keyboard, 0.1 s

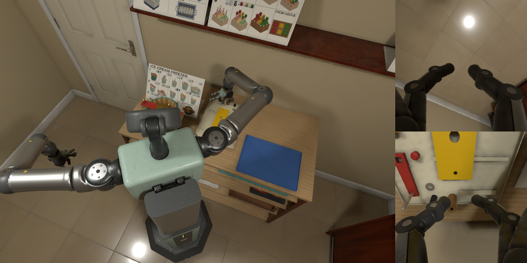R 225 1200 1005, 1 99 15, -96 -3 26, 29, tips 0 -24 145, 23 100 131, 0 22 146, -23 98 134. L -756 1274 532, -1 100 0, 19 1 -98, 19, tips 0 19 145, 23 -102 129, 0 -17 147, -23 -103 129. Base. Camera 1327, 2 85 53, 100 -3 0

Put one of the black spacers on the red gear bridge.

R> f12 w20 e2 x1
